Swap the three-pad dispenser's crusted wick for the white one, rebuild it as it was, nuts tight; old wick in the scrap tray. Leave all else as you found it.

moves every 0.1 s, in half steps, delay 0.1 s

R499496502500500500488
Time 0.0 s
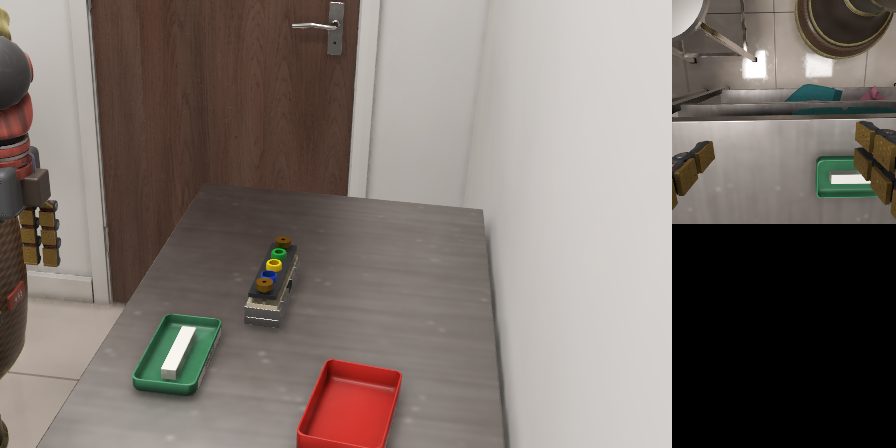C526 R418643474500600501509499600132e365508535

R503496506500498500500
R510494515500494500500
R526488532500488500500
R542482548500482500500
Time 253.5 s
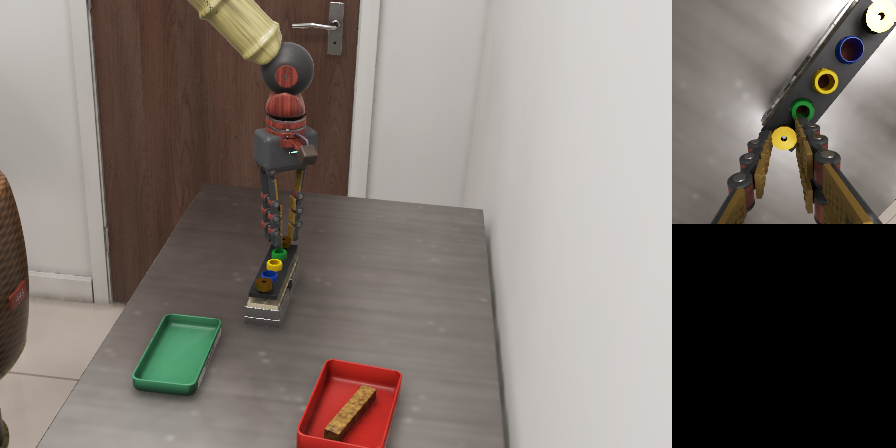C526 R493666570500600499414500449024e410531569

R496496498500574500500
R496496498500590500500
R496496498500590500500
R496496498500592500500
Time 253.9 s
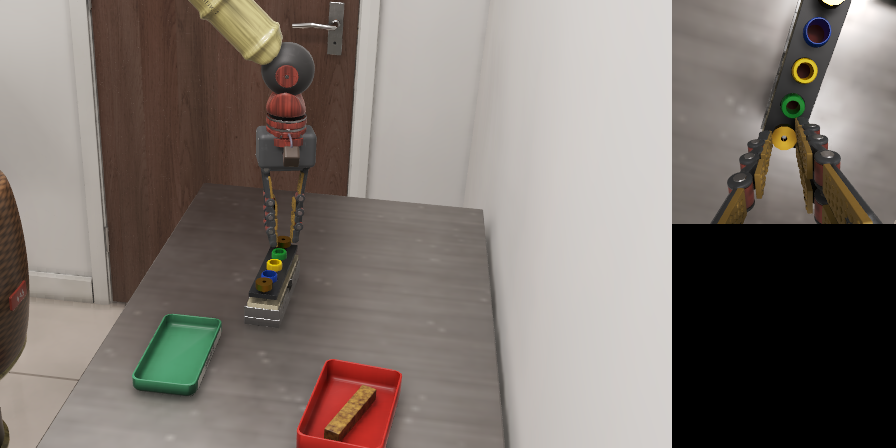C526 R493666570499600499400499504024e410531569

R496496498501592498500
R496496498501592498500
R496496498500592500500
R495496497500592500500
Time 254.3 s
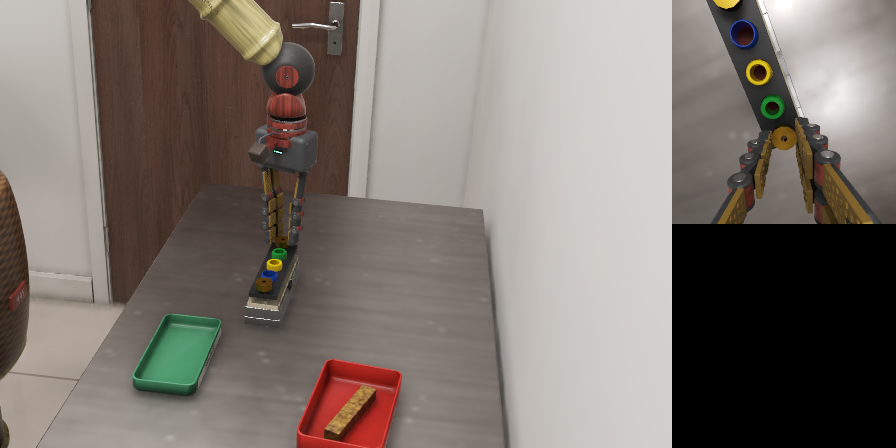C526 R493666570499600500419500559024e411531569

R495496497500592500500
R495496497500592500500
R494496499500592500500
R494496499500592500500
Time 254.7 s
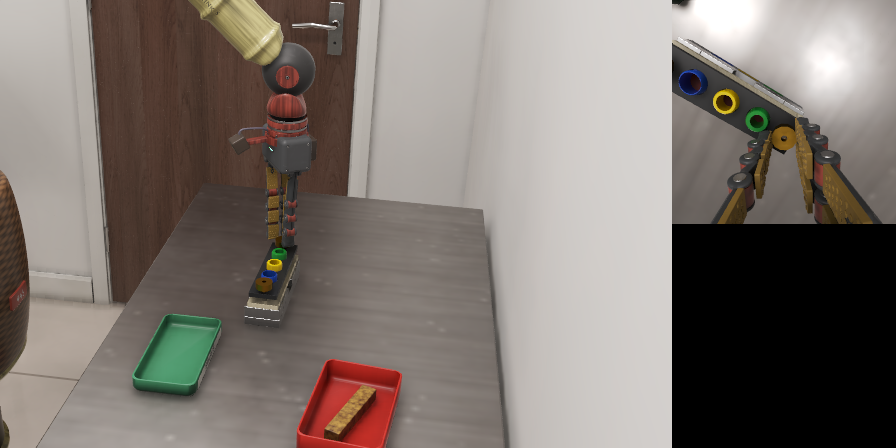C526 R493666570499600500480500598024e410531569

R494496499500592500500
R494496499500592500500
R494496499500590500500
R496496500500592500500
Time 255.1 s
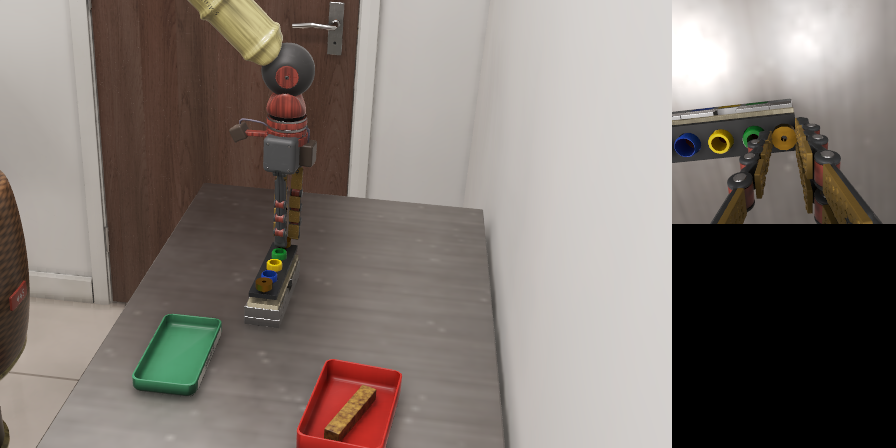C526 R493666570500600500544500590024e410531569

R496496500500588500500
R496496500500568500500
R498496499500496500500
hold
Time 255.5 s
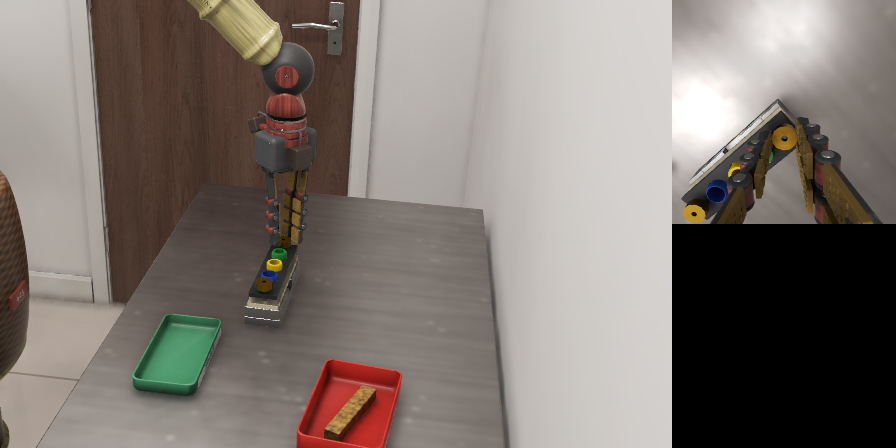C526 R493666570500600499574501567024e410531569

hold
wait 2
R498496499500498500512
hold
hold
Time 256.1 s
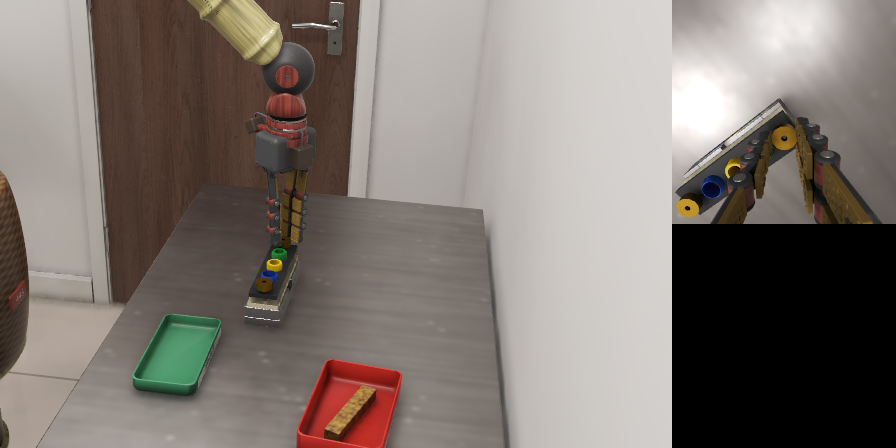C526 R493666570500600499569501572024e411531569

hold
hold
hold
hold
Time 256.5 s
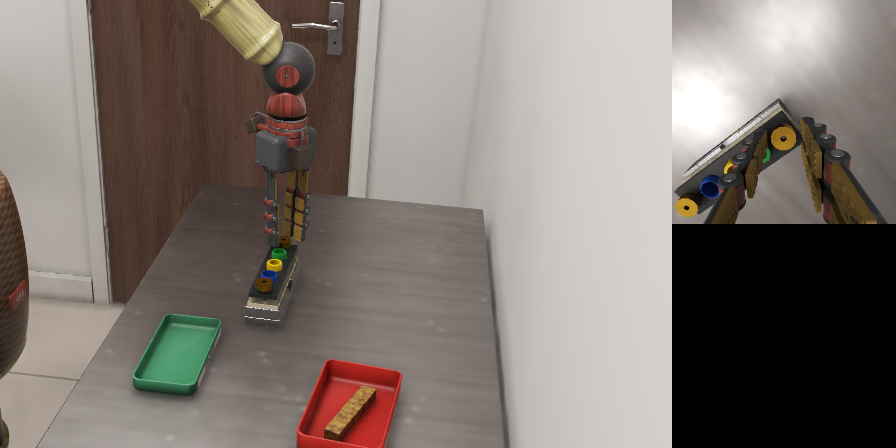C526 R493666570499600499569501573036e411531569

hold
R492476498501500498524
R488450498
R479418498
R465400497
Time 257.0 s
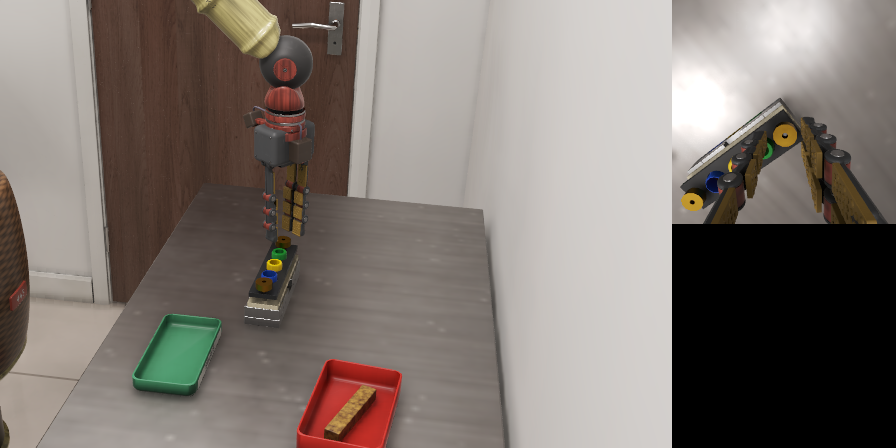C526 R492660570500600499569500573036e405526569

R458392498
R451398498
R458418498
R470440497
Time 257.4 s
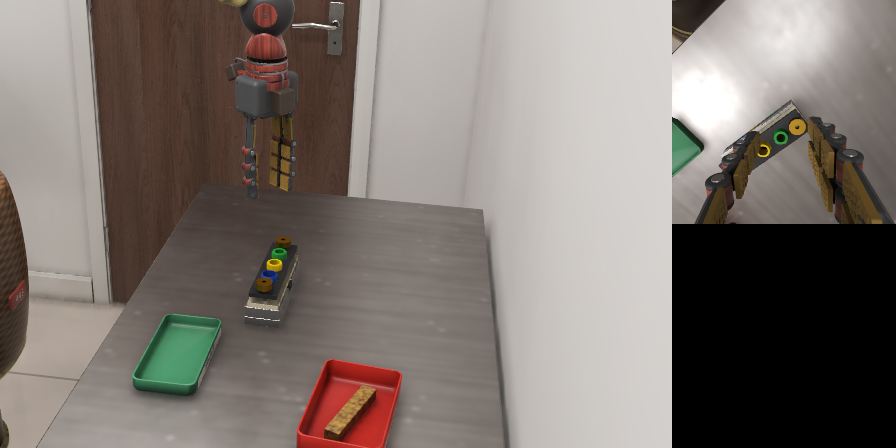C526 R483639570501600499569500573059e390515569

R483468498
hold
hold
hold
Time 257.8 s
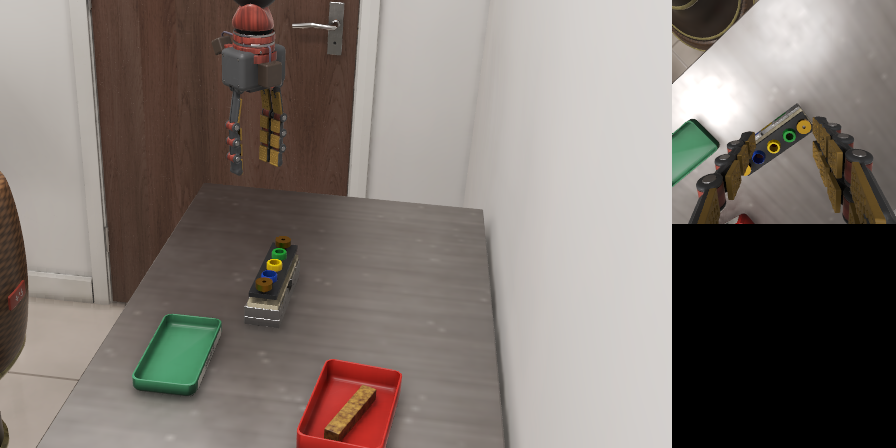C526 R481634570500600499569500573060e388513569

hold
hold
hold
hold
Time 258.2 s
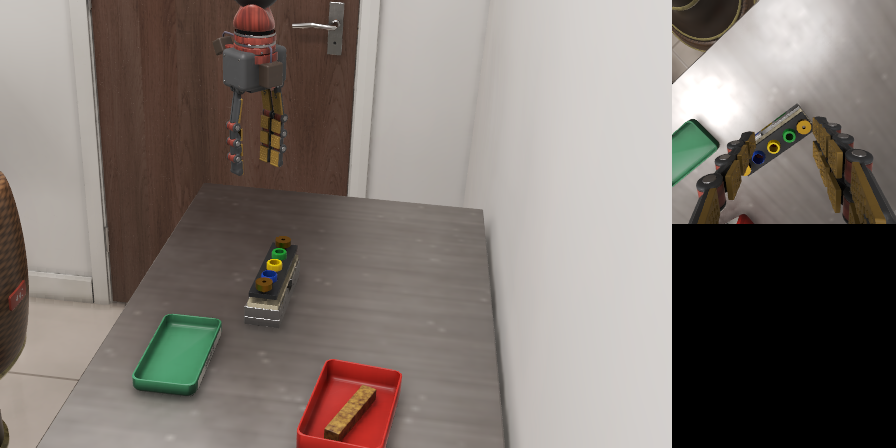C526 R481634570500600499569500573060e388513569

hold
hold
hold
hold
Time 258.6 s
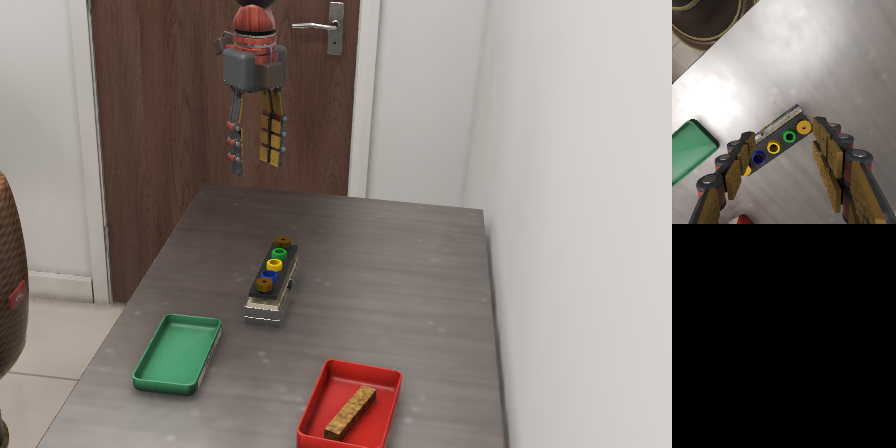C526 R481634570500600499569500573060e388513569

hold
hold
hold
hold
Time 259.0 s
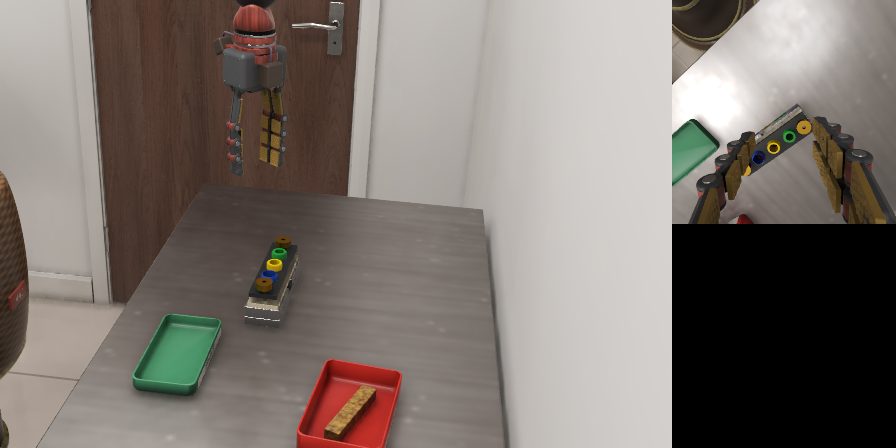C526 R481634570500600499569500573060e388513569

done
